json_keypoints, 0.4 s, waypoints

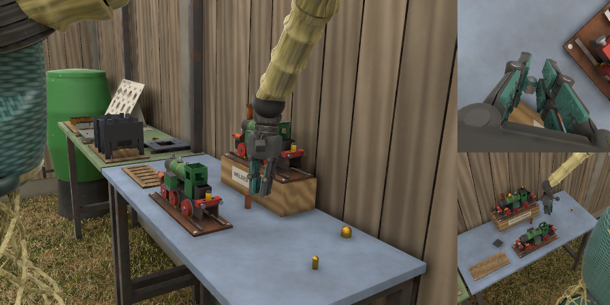R 647 -272 112, -12 -2 -99, -21 98 0, 19. Base. Camera -166 -903 484, 71 65 -26, 68 -73 2
{"arm": {"points": [662.0, -269.5, 231.1, 651.3, -291.7, 112.0, 643.0, -253.3, 112.1]}, "base": [0.0, 0.0, 0.000]}

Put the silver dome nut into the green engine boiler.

{"arm": {"points": [677.1, -228.9, 270.6, 648.5, -268.3, 159.8, 630.6, -242.8, 159.8]}}
